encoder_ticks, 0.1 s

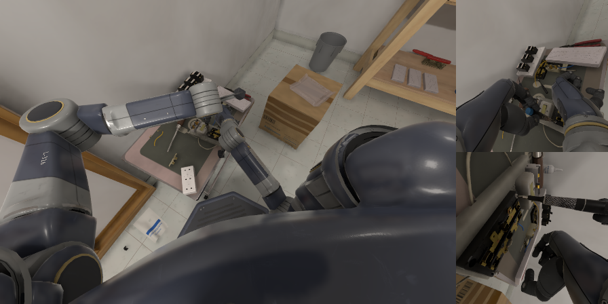R joints 75 -2 -96 104 -38 -52 -26, 513 -174 523, 47 -66 -59, 82 58 0, 13, tips 18 27 106, 18 67 108, 7 44 74, -10 40 66, -21 39 59. L joints 4 81 -91 94 43 -93 93, 471 -57 613, 1 2 -100, -100 -6 -1, 5, tips 13 -37 124, 23 -54 125, 6 -59 125, -10 -43 56, -22 -42 51. Torso joints 243. Camera 91 -19 1083, 42 -14 -90, -31 -95 0
2904,2030,956,3234,1614,1453,1756,13,18,27,106,18,67,108,7,44,74,-10,40,66,-21,39,59,2088,2970,1016,3115,2541,990,3102,5,13,-37,124,23,-54,125,6,-59,125,-10,-43,56,-22,-42,51,243

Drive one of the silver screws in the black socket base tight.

2899,2035,957,3233,1614,1452,1762,13,18,27,106,18,67,108,7,44,74,-10,41,66,-21,39,59,1969,2970,1039,2974,2587,817,3332,0,15,-52,118,22,-50,124,6,-50,122,-11,-43,56,-21,-41,51,244
